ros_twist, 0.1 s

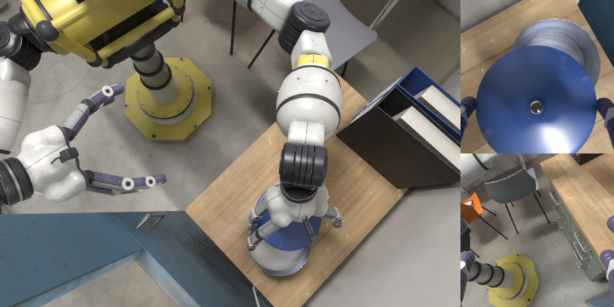R 550 -182 1209, -1 78 -63, 96 -17 -23, 202, tips 29 -117 235, 29 116 235, -29 116 235, -29 -116 235. L 965 36 1014, 38 -15 -91, -36 -93 0, 202, tips 29 129 227, 29 -128 227, -29 -111 235, -29 110 235. Camera 827 -83 1926, -15 10 -98, 58 82 0

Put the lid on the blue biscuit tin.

right_twist: {linear: {x: -0.001, y: 0.000, z: 0.000}, angular: {x: 0.00, y: 0.00, z: 0.00}}
right_gripper: {position: 0.202}
right_thumb: {thumb_x: 0.000, thumb_y: 0.000, thumb_z: 0.000}
right_index: {index_x: 0.000, index_y: 0.000, index_z: 0.000}
right_middle: {middle_x: 0.000, middle_y: 0.000, middle_z: 0.000}
right_ring: {ring_x: 0.000, ring_y: 0.000, ring_z: 0.000}
left_twist: {linear: {x: 0.000, y: -0.001, z: 0.000}, angular: {x: 0.00, y: 0.00, z: 0.00}}
left_gripper: {position: 0.202}
left_thumb: {thumb_x: 0.000, thumb_y: 0.000, thumb_z: 0.000}
left_index: {index_x: 0.000, index_y: 0.000, index_z: 0.000}
left_middle: {middle_x: 0.000, middle_y: 0.000, middle_z: 0.000}
left_ring: {ring_x: 0.000, ring_y: 0.000, ring_z: 0.000}
